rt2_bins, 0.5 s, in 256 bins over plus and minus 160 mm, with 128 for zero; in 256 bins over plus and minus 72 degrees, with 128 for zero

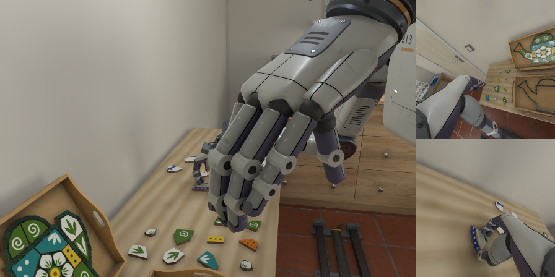R 507 -435 821, 0 0 -100, 70 -71 0, 37, tips 15 21 125, 24 71 125, 6 74 126, -9 41 58, -21 40 53. L 459 338 1203, 0 0 -100, -92 -39 0, 96, tips 15 12 123, 21 -106 124, 4 -106 125, -13 -107 122, -28 -104 102. Base. Camera 530 596 1338, -3 -94 -33, -100 4 -3

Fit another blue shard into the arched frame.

0 125 124 143 128 128 124 197 128 128 128 128 128 128 128 127 128 127 129 128 128 129 127 128 128 128 128 128 128 0 128 128 128 128 128 128 128 128 128 128 128 128 128 128 128 128 128 128
